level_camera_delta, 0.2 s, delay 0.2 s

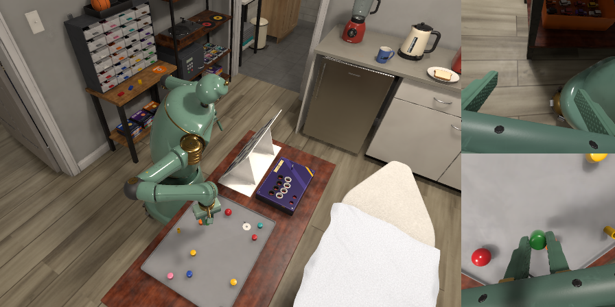R -71 1140 712, 0 100 0, -90 0 -43, 23. L -69 1372 1570, 45 77 -45, -71 0 -70, 110. Base. Camera 1930, 2 71 71, 100 -3 0

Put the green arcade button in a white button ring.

R535482502500500500478 L500500500 B500500500
